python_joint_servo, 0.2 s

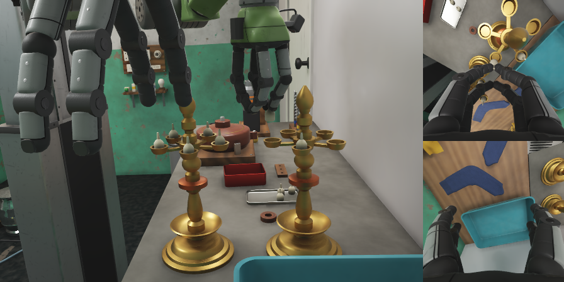R joints 46 -7 91 34 106 164 -30, 386 -513 342, 0 0 -100, 0 100 0, 126, tips 18 -74 147, 18 74 147, -18 74 147, -18 -74 147. L joints -46 7 68 36 122 145 -53, 422 -158 280, 0 1 -100, 75 -66 -1, 0, tips 18 8 146, 18 -7 147, -18 -6 146, -18 6 146. Torso joints 825. Base. Camera 540 -766 391, -31 91 -27, 95 31 -6
right.servo_j([0.801, -0.129, 1.594, 0.600, 1.847, 2.859, -0.524])
right.gripper.move(0.126)
right.move_thumb(0.018, -0.074, 0.147)
right.move_index(0.018, 0.074, 0.147)
right.move_middle(-0.018, 0.074, 0.147)
right.move_ring(-0.018, -0.074, 0.147)
left.servo_j([-0.806, 0.127, 1.189, 0.621, 2.137, 2.525, -0.920])
left.gripper.move(0.000)
left.move_thumb(0.018, 0.008, 0.146)
left.move_index(0.018, -0.007, 0.147)
left.move_middle(-0.018, -0.006, 0.146)
left.move_ring(-0.018, 0.006, 0.146)
torso.move(0.825)
base.move(0.000, 0.000, 0.000)

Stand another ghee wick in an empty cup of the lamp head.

right.servo_j([0.802, -0.130, 1.595, 0.599, 1.847, 2.860, -0.525])
left.servo_j([-0.806, 0.127, 1.132, 0.664, 2.178, 2.473, -0.881])
left.move_thumb(0.018, 0.003, 0.144)
left.move_index(0.018, 0.001, 0.144)
left.move_middle(-0.018, 0.000, 0.143)
left.move_ring(-0.018, -0.001, 0.143)
